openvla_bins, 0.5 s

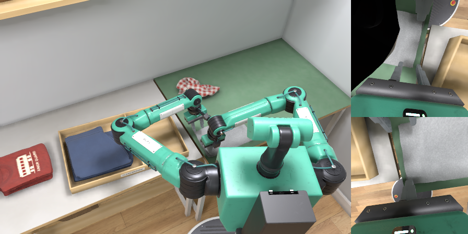R 173 158 1616, -7 58 81, 89 -32 31, 0. L 118 55 1683, 18 70 69, -89 41 -19, 37. Base. Camera 2166, 3 -64 -76

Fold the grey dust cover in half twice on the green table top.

130 143 141 122 131 125 0 128 128 128 128 128 128 85 128 128 128
